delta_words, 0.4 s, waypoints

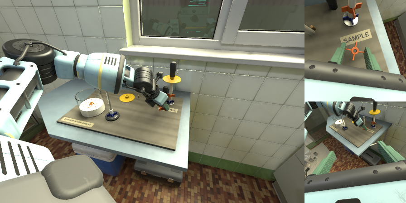R 230 144 90, -53 39 75, 80 -5 60, 110. L 50 374 496, 39 83 39, 70 0 -71, 47. Base. Camera 432, 0 58 82, 100 0 0

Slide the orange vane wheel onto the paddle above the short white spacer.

R right 0 L left 34 up 78 near 14 ccw 28 close 2 B500500500
